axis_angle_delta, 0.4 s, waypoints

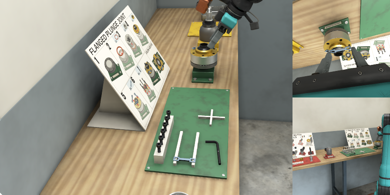R 579 -487 947, 53 -10 -84, 18 98 0, 57. Camera 655 687 1427, 13 -85 -51, -99 -11 -8

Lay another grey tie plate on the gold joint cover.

position: -0.4 -1.7 -0.8; rotation: 0.05 0.03 1.00 3.5; gripper: 5.4
